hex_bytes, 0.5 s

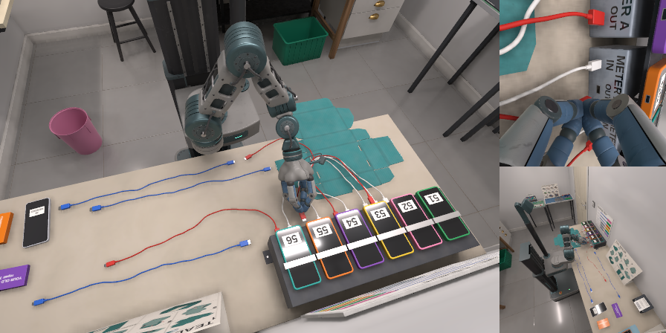R 185 803 319, 21 64 -74, -55 -54 -63, 0, tips 0 -8 158, 10 0 158, 0 8 158, -10 0 159. Base. Camera 1668, 2 86 50, 100 -2 0

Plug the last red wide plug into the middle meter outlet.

8457E8876800800800FFF800800800800800800800800800800800800800800800
